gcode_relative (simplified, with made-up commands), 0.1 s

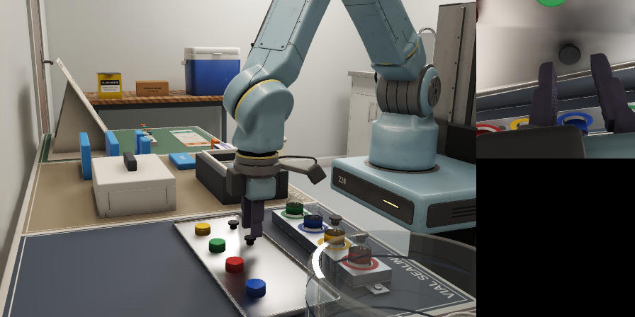R 523 244 36, 0 -1 -100, 0 -100 1, 28. Camera 778 872 308, -33 -91 -23, -94 34 1

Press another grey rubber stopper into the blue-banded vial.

G91 G1 X0.1 Y-0.6 Z-2.4
